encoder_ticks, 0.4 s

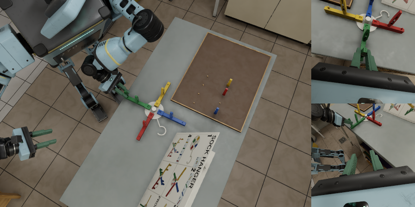R joints 61 64 -5 107 -61 88 -49, 458 -314 171, 11 81 -58, 99 -13 0, 37. L joints 140 1 -114 124 -113 99 149, 432 44 52, 65 30 -69, 43 -90 1, 14. Torso joints 343. Base. Camera 919 -109 1058, -33 21 -92, 61 79 -4
2743,2774,1991,3267,1358,3051,1492,37,3640,2060,746,3457,762,3171,3738,14,343,0,0,2048

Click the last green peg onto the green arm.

2743,2774,1991,3267,1358,3052,1492,37,3639,2060,745,3456,761,3171,3739,37,343,0,0,2048
